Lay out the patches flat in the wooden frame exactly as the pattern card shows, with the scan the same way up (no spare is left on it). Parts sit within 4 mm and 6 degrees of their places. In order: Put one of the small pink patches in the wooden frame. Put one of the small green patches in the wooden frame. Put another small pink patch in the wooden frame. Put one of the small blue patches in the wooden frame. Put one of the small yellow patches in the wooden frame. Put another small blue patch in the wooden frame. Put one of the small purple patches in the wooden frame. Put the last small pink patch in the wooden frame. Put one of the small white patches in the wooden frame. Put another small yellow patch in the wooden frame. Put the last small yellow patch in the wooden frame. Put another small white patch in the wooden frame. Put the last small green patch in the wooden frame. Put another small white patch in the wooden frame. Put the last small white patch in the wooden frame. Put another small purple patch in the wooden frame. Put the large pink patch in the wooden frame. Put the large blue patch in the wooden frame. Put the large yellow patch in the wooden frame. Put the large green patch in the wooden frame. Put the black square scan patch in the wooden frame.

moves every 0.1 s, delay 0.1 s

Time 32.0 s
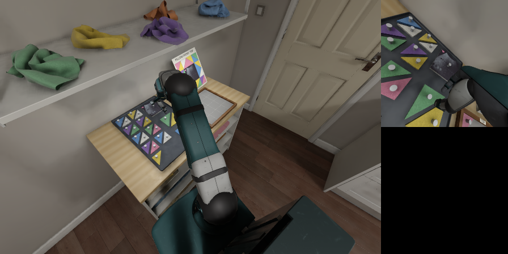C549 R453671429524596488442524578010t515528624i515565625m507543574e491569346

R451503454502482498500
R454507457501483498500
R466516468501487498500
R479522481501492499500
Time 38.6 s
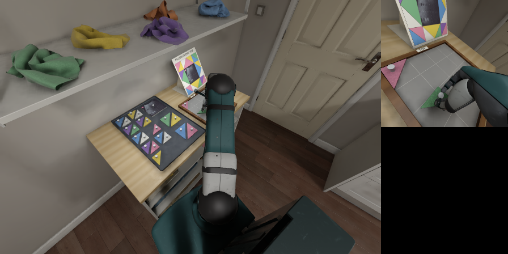C549 R523681448469595490547524585009t515530625i515565625m507543572e523575354

R498492503497479491500
R497498502497474489500
R497500502497475489500
R497500502498479491500
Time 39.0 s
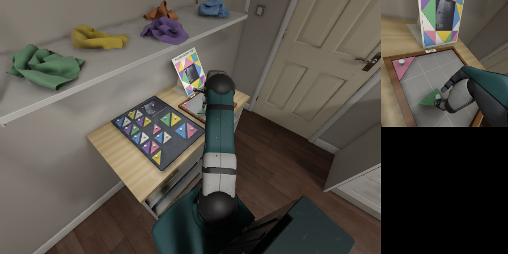C549 R523677448484597480526523594010t515529625i515565625m507543573e522575354

R498501501498486494500m499500501
R499501500499493497500
R500500500500497499500
hold
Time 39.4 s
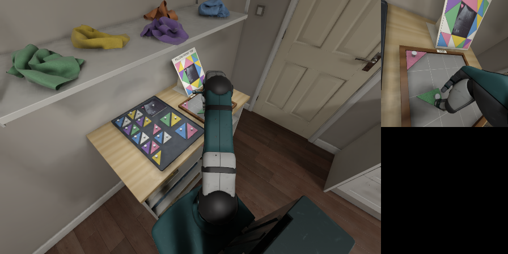C549 R523678448498597476507524597010t515529625i515566625m506543574e521577355

hold
R500500500500500500500
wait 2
R500505500
R500510500
R499512500
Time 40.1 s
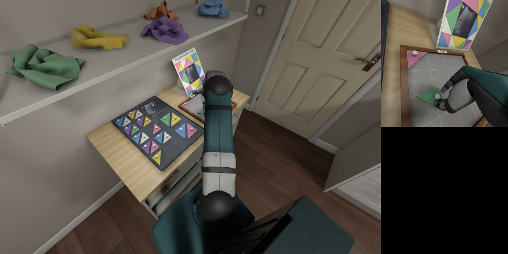C549 R523678449498597476506524597010t515529625i515566625m506543574e521578356

R499511500t500505500i501495500
R500507499
R500504500t500505500
R500501500t500505500i500495500
